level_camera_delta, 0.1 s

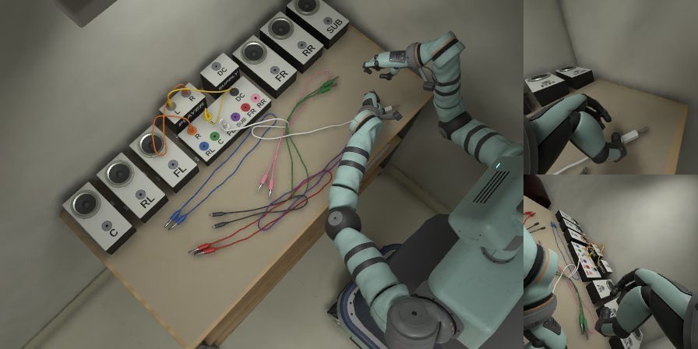R 300 1190 710, -25 97 5, -94 -26 22, 12, tips 14 22 90, 14 57 92, 6 36 62. L 359 1374 712, 58 79 20, 32 0 -95, 12, tips 14 -22 90, 15 -57 91, 6 -36 62. Base. Camera 1421, 0 94 34, 100 0 0

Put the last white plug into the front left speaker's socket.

R500500500500500500501t500500500i500501500m500500500 L504504502500500500501t500501500m500500500 B500500500
